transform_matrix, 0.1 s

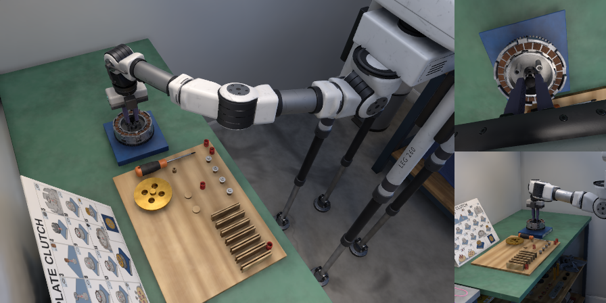R 768 -389 110, 1 0 -100, -100 5 -1, 17. Base. Camera 932 410 933, -35 -52 -78, -87 49 7
matrix: -0.047 -0.999 0.006 0.768 -0.999 0.047 -0.002 -0.389 0.002 -0.006 -1.000 0.110; gripper: 0.017
base: 0.000 0.000 0.000

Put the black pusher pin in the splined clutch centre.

matrix: -0.047 -0.999 0.007 0.768 -0.999 0.047 -0.003 -0.389 0.003 -0.007 -1.000 0.104; gripper: 0.000
